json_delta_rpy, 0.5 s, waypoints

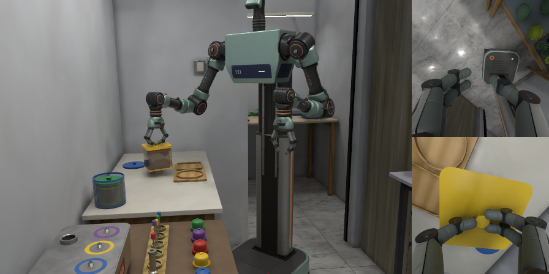R 448 -358 954, 1 -1 -100, 97 -23 2, 10, tips 0 -13 128, 12 14 130, -12 14 130. L 262 257 972, 0 0 -100, 0 -100 0, 31, tips 0 24 146, 12 -23 147, -12 -23 147. Base. Camera 1609 995 1323, -74 -65 -19, -66 75 -3

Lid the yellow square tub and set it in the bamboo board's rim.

{"right": {"position": {"x": -91.6, "y": 18.9, "z": 4.0}, "rotation": {"roll": -0.3, "pitch": -1.5, "yaw": -17.7}, "grip": 0.00, "thumb": {"thumb_x": 0.0, "thumb_y": 14.0, "thumb_z": -9.3}, "index": {"index_x": 0.0, "index_y": -13.2, "index_z": -7.2}, "middle": {"middle_x": 0.0, "middle_y": -13.4, "middle_z": -7.3}}, "left": {"position": {"x": -0.1, "y": -0.2, "z": -0.2}, "rotation": {"roll": 0.0, "pitch": -0.1, "yaw": 0.0}, "thumb": {"thumb_x": 0.0, "thumb_y": 0.7, "thumb_z": 0.5}, "index": {"index_x": 0.0, "index_y": 0.0, "index_z": 0.4}, "middle": {"middle_x": 0.0, "middle_y": 0.0, "middle_z": 0.4}}, "base": {"forward": 0.1, "left": 0.0, "turn_left": 0.0}}
